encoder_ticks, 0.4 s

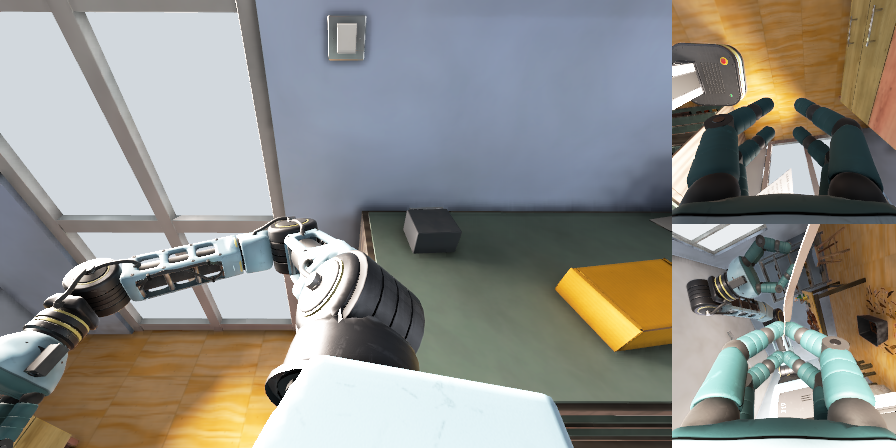R joints 42 53 -48 101 -28 57 -64, 453 -63 1011, -7 100 1, -34 -1 -94, 0, tips 19 -5 131, 19 6 131, -19 5 130, -19 -6 130. L joints 86 30 -70 84 -97 107 54, 527 133 974, 2 0 -100, 100 3 2, 20, tips 18 18 131, 19 -18 131, -19 -18 131, -19 18 131. Torso joints 626. Base. Head -80 38. Camera 69 -86 1339, 14 -78 -62, -98 -17 0
2531,2656,1498,3201,1728,2699,1314,0,19,-5,131,19,6,131,-19,5,130,-19,-6,130,3027,2385,1252,3003,950,3262,2663,20,18,18,131,19,-18,131,-19,-18,131,-19,18,131,626,0,0,2048,1138,2480

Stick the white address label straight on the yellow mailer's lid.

2533,2661,1495,3205,1731,2698,1312,0,19,6,125,21,-10,123,-19,-10,123,-19,9,123,3027,2386,1253,3008,951,3263,2666,20,18,19,131,19,-18,131,-19,-18,131,-19,19,131,626,-3,0,2045,1138,2480
